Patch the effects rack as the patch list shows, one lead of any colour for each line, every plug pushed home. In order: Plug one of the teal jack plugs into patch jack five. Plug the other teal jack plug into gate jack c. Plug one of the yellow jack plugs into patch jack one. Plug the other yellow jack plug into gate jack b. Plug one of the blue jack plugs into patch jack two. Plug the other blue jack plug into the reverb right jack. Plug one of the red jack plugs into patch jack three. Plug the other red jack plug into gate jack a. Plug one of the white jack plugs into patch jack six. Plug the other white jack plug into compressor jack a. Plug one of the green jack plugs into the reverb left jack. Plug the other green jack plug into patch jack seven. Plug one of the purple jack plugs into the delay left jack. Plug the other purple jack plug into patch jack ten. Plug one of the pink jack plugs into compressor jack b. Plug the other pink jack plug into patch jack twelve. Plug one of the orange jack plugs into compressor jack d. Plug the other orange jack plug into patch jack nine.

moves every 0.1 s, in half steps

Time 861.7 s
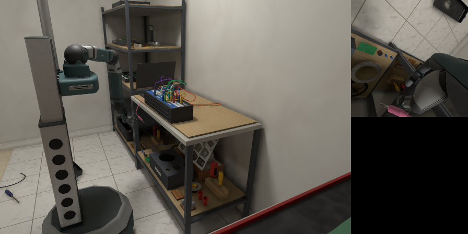C521 R420670683572540557435567534013t515528624i515567626m506543574e397540635

hold
R498498500
R500498500502502502500
R508488510514514509500
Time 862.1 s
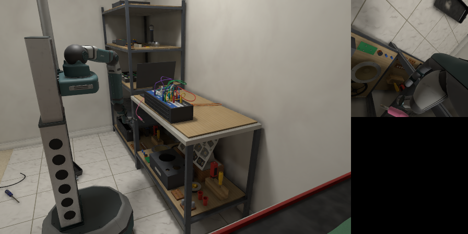C521 R419671683572540557435567534013t515528624i515567626m506543574e397540635

R521476519529526517500
R529474527535528518500
R531480527530524515500
R531490529516516510500
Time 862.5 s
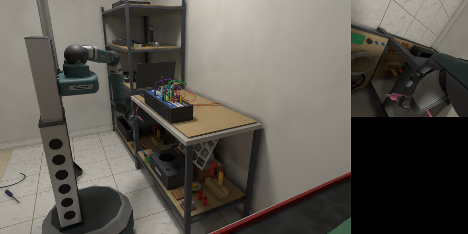C521 R424667687576538552436552556013t515528624i515567626m506543574e399541634

R529498527507508504500
R519502516
hold
R500498500500500500500
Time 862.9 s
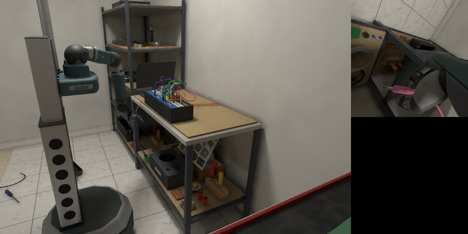C521 R429666691578537550438547562013t515528624i515567626m506543574e401543634

hold
R500500500t500504500i500495500
hold
Ri500495500
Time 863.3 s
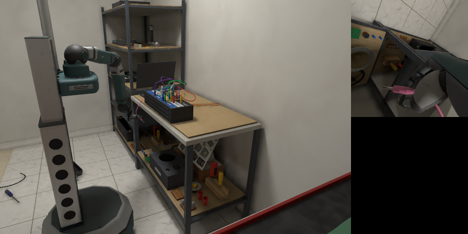C521 R429666691578537550438547562009t516530624i515564626m506543574e401543634

Rt499503500i500494500
Rt499503500i500495500
Rt500503500i501494500
Rt500501500i501495500
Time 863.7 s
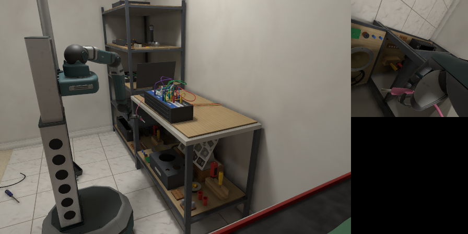C521 R429666691578537550438547562004t515533624i516559626m506543574e401543634

Rt501507498i502490497m500500499
Rt502516494i503483492m500500497
Rt503524491i504477489
Rm500500497
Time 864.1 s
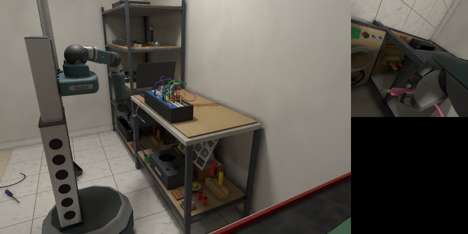C521 R429666691578537550438547562002t515533624i517556625m506544572e401543634

Rm500500497
Rm500500497
Rm500500497
hold
Rt502517494i503483493m500500498
Rt501506498i501494498m500500501
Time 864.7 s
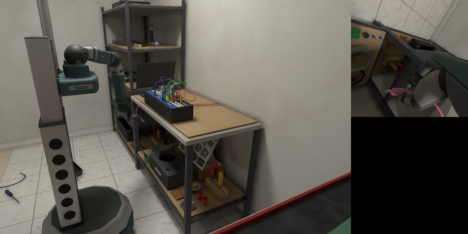C521 R429666691578537550438547562001t515534624i516556625m506544567e401543634

Rt500499500i500501500
Rt500497500i500503500
Rt500495500i499505500
Rt500494500i499507500m500500502
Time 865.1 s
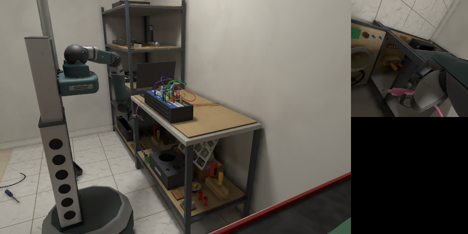C521 R429666691578537550438547562008t515530624i516560625m506544569e401543634

Rt500496500m500499503
Rt501500500m500499504
Rt500501500i500501500m500500502
R504502501m500500502
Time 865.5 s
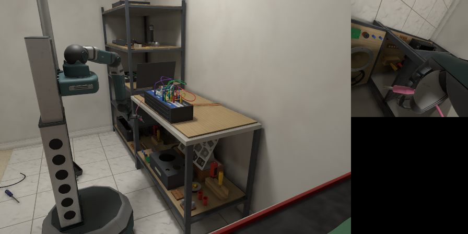C521 R429666691578537550438547562011t515528624i515565626m506543573e401543634

R508506502500502500500
hold
hold
R500500500
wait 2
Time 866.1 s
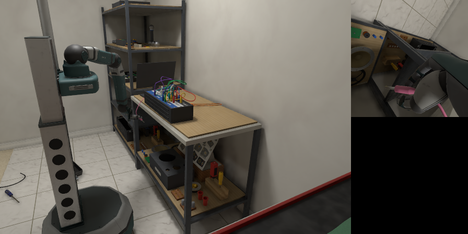C521 R430667691578538549438547563011t515528624i515565626m506543574e401544633

Rt500504500i500494500
hold
Rt500504500i500494500
Rt500504500i501494500
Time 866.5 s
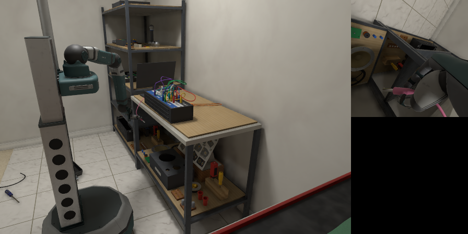C521 R430667691578538549438547563005t515531624i516560626m506543574e401544633

Rt500504500i501494500
Rt501502499i501495498
Rt501511496i502487495m500500498
Rt502520493i503480491m500500497
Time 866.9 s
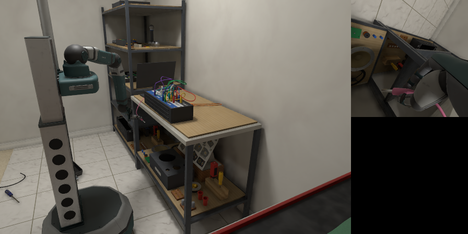C521 R430667691578538549438547563003t515532624i516556625m506543573e401544633

Rt502523491i504479490m500500497
Rt502523491i504478490m500500497
Rm500500497
Rt502522492m500500497
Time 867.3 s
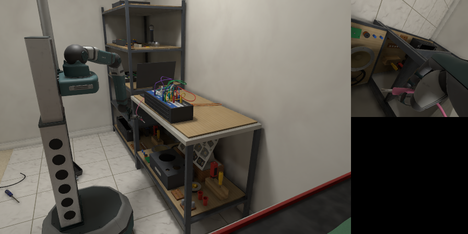C521 R430667691578538549438547563001t515534624i517556625m506543569e401544633

Rm500500497
hold
R486494497501502504500t503522492m500500497
R467484491504504511500
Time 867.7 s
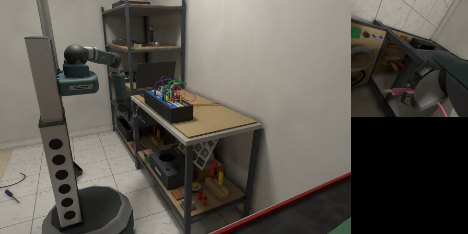C521 R429667691578538549438546563001t515534624i518556625m506543566e401543634

R450472487506506518500
R446462486508508522500t504522492m500501498
R455446492507512526500
R471430502506516528500
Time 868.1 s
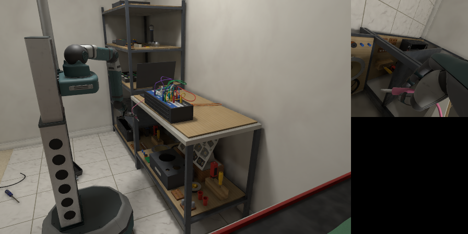C521 R419659688574548547435534568001t515534624i518556625m506544564e397534636

R486416509508518528500
R493408513509520526500
R497404514508520528500
R499402514506520528500
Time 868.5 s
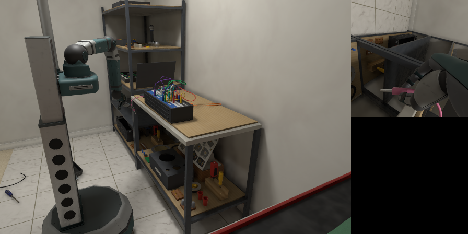C521 R416642690569560540440517578002t515534624i518556625m506544563e395515635

R503400515507520526500
R505398515507520524500
R509396516506518522500
R512396519504516519500
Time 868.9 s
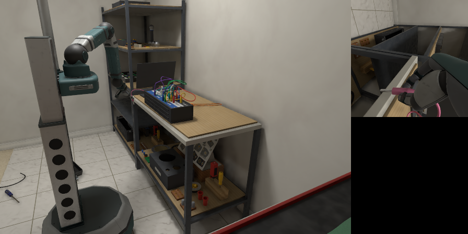C521 R416624693564569535448505586002t515534624i518556625m506544563e394495630

R516394520505514515500
R518396520504512511500
R520396521504510511500t504522492m500501499
R522396521502510511500
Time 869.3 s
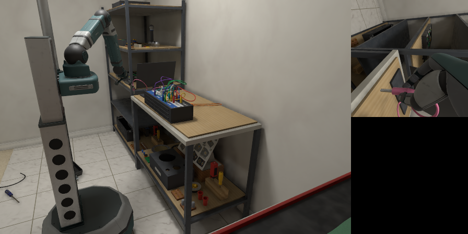C521 R419600697559575530458497590002t516534624i518556625m506545563e393479620

R524394520502510509500
R524394520502510509500
R524398520504510509500
R524400520503510507500
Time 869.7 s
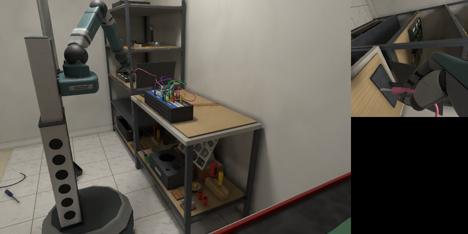C521 R424579702556578527465492593002t516534624i518556625m506545562e392467610

R528400520503508505500t504522491
R531400519501508504500
R531404519501508504500
R531406517
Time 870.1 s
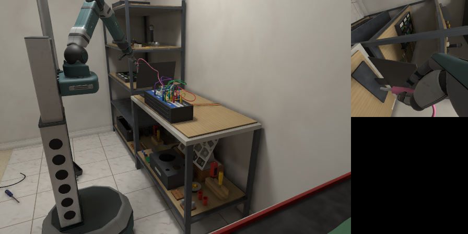C521 R429559706554580525470490595002t517534624i518556625m506545562e391460602

R533408517500504500500
R534412515500504500500
R534414515500504500500
R532416515500504500500
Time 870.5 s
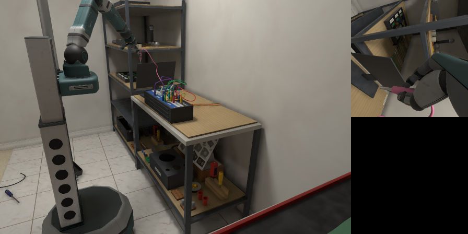C521 R436540709555580523473490596002t517534624i518556626m506545562e391457597

R526416512
R521418509500502498500
R513416505
R506418501
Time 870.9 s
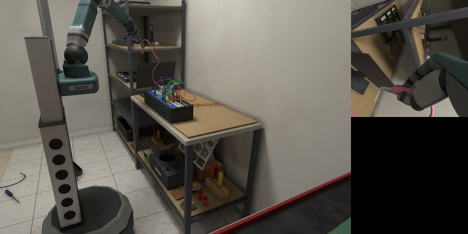C521 R440523711556580523475490596002t518534624i518556626m506545562e391455593

R498420498
R490422492
R478432481500498500500
R462444467500496500500
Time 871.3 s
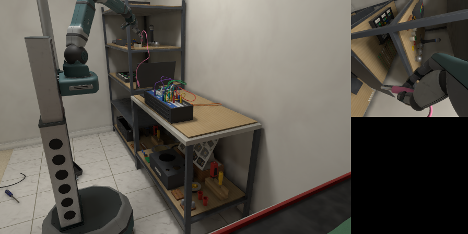C521 R438508709556580523474490596002t518534624i518556626m506545562e388452588

R450462456500496500500
R444478449500494500500
R440490446500494500500
R440494444498492502500
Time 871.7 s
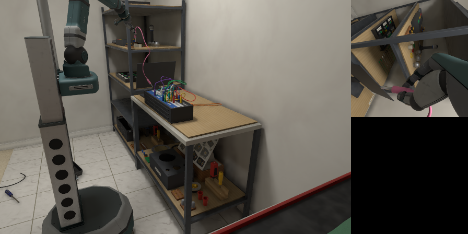C521 R427502700555580526470489595002t518534624i518556626m506545562e383447576

R444496439496494501500
R449496434493494503500
R456498427489496504500
R465500425487498503500
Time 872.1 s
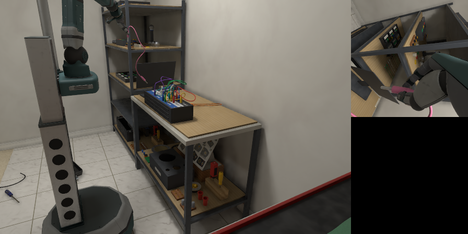C521 R416501686553581525466493594002t518534624i518556626m506545562e378444563

R474504423485500505500
R480506422483502504500
R486506423483502504500
R487506426483502504500
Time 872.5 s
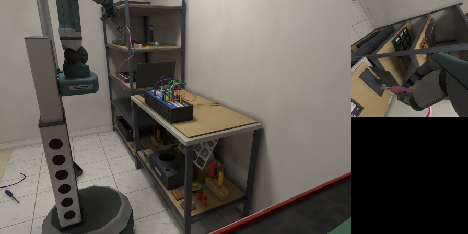C521 R411503670550585517466502594002t518534624i518556626m506545562e374443551

R489504445485502505500
R496500472
hold
R502500500
